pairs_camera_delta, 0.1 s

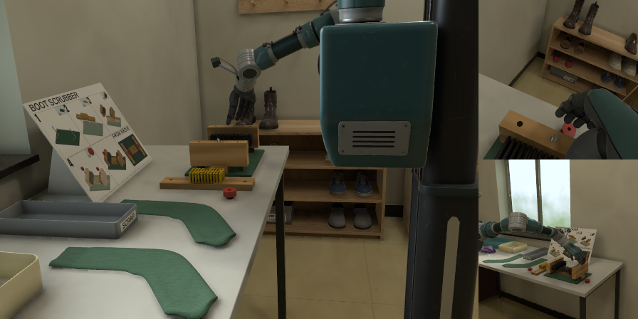R -24 -136 1516, -29 90 32, 19 -27 94, 76, tips 15 1 124, 21 92 126, 4 92 125, -13 93 121, -28 94 107. Base. Camera 1176, -5 -96 -27

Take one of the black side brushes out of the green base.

position x=+2 y=+9 z=+3 rotation rx=-0.1 ry=-0.1 rz=-0.1 thumb thumb_x=+0 thumb_y=+0 thumb_z=+0 index index_x=+0 index_y=+0 index_z=+0 middle middle_x=+0 middle_y=+0 middle_z=+0 ring ring_x=+0 ring_y=+1 ring_z=+0 little little_x=+0 little_y=+0 little_z=+1 | base forward=+0 left=+0 turn_left=+0.0
